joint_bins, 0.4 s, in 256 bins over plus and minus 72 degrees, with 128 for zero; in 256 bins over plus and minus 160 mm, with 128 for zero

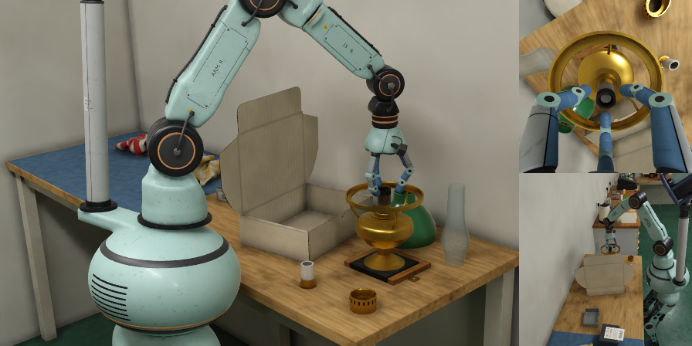R joints 39 24 106 6 46 -159, 367 -297 992, 0 0 -100, -45 90 0, 49, tips 0 -32 147, 28 16 147, -28 16 147. Torso joints 298. Base. Camera -1085 -1191 1592, 71 63 -31, 65 -76 -5

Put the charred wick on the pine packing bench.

128 130 129 128 125 128 90 128 128 128 128 128 128 128 128 128 128 128 128 128
